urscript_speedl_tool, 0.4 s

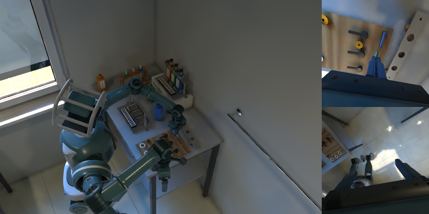R 17 1168 701, 0 100 0, 16 0 -99, 110. L 118 1557 1268, 0 100 0, 88 0 48, 3. Base. Camera 1640, 1 72 69, 100 -1 0

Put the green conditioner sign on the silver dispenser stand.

speedl(in_tool([0.000, 0.000, 0.000, 0.00, 0.00, 0.00]), a=5) # right
rq_move(0) # right
speedl(in_tool([0.169, -0.182, -0.024, 0.00, 0.00, 0.00]), a=5) # left
rq_move(255) # left
set_base([0.000, 0.000, 0.000])
